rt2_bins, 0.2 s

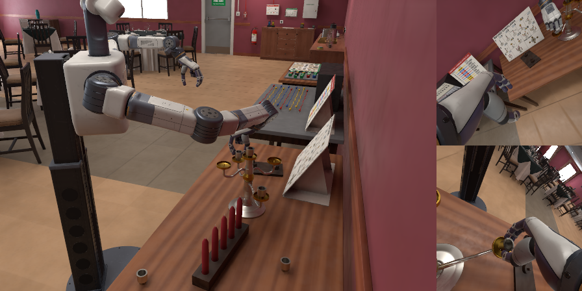R 571 -57 179, 0 0 -100, -75 67 0, 26, tips 14 26 124, 24 67 125, 6 66 125, -10 40 66, -21 39 59. L 430 401 373, 0 0 -100, -91 42 0, 55, tips 15 -12 125, 24 -82 125, 6 -82 126, -10 -40 66, -21 -39 59. Base. Camera 223 -1291 769, 19 90 -40, 98 -20 2

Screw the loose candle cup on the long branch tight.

0 128 128 127 127 127 51 237 130 147 121 127 119 125 128 119 123 128 128 126 128 128 126 128 128 128 128 128 128 108 128 128 128 128 128 128 128 128 128 128 128 128 128 128 128 128 128 128
